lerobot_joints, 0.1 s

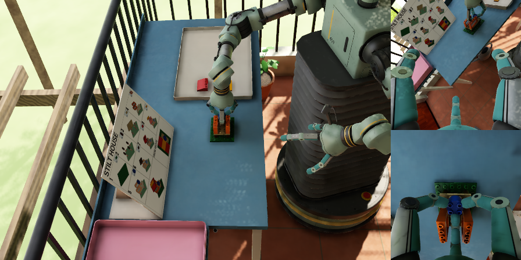R joints 74 13 -83 79 -143 110 77, 538 -30 44, 2 -1 -100, -68 73 -2, 26, tips 0 -23 132, 18 9 131, -18 9 131. L joints -10 67 42 129 -108 95 -131, 385 367 279, 57 -51 -64, -68 -73 -2, 142, tips 0 82 147, 71 -41 147, -71 -41 147. Torso joints 303. Base. Camera 805 1111 1332, -9 -65 -76, -97 23 -9
{"right_j1.pos": 73.7, "right_j2.pos": 13.0, "right_j3.pos": -83.1, "right_j4.pos": 79.4, "right_j5.pos": -142.9, "right_j6.pos": 109.7, "right_j7.pos": 77.0, "right_grip.pos": 18, "right_thumb_x.pos": 0.0, "right_thumb_y.pos": -23.0, "right_thumb_z.pos": 131.6, "right_index_x.pos": 18.0, "right_index_y.pos": 9.2, "right_index_z.pos": 131.4, "right_middle_x.pos": -17.6, "right_middle_y.pos": 9.2, "right_middle_z.pos": 131.1, "left_j1.pos": -10.1, "left_j2.pos": 66.8, "left_j3.pos": 42.4, "left_j4.pos": 128.5, "left_j5.pos": -107.7, "left_j6.pos": 94.5, "left_j7.pos": -131.4, "left_grip.pos": 100, "left_thumb_x.pos": 0.0, "left_thumb_y.pos": 82.0, "left_thumb_z.pos": 146.6, "left_index_x.pos": 71.1, "left_index_y.pos": -41.0, "left_index_z.pos": 146.5, "left_middle_x.pos": -71.1, "left_middle_y.pos": -41.0, "left_middle_z.pos": 146.5, "t1.pos": 302.9, "forward.pos": 0.0, "left.pos": 0.0, "turn_left.pos": 0.0}

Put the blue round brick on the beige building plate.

{"right_j1.pos": 72.8, "right_j2.pos": 12.7, "right_j3.pos": -83.3, "right_j4.pos": 78.5, "right_j5.pos": -143.2, "right_j6.pos": 108.8, "right_j7.pos": 77.0, "right_grip.pos": 8, "right_thumb_x.pos": 0.0, "right_thumb_y.pos": -11.7, "right_thumb_z.pos": 125.9, "right_index_x.pos": 2.0, "right_index_y.pos": -0.6, "right_index_z.pos": 120.5, "right_middle_x.pos": -2.6, "right_middle_y.pos": 0.4, "right_middle_z.pos": 121.3, "left_j1.pos": -10.0, "left_j2.pos": 67.0, "left_j3.pos": 42.1, "left_j4.pos": 128.4, "left_j5.pos": -107.7, "left_j6.pos": 94.3, "left_j7.pos": -131.4, "left_grip.pos": 100, "left_thumb_x.pos": 0.0, "left_thumb_y.pos": 82.0, "left_thumb_z.pos": 146.6, "left_index_x.pos": 71.1, "left_index_y.pos": -41.0, "left_index_z.pos": 146.5, "left_middle_x.pos": -71.1, "left_middle_y.pos": -41.1, "left_middle_z.pos": 146.5, "t1.pos": 302.7, "forward.pos": 0.0, "left.pos": 0.0, "turn_left.pos": 0.0}
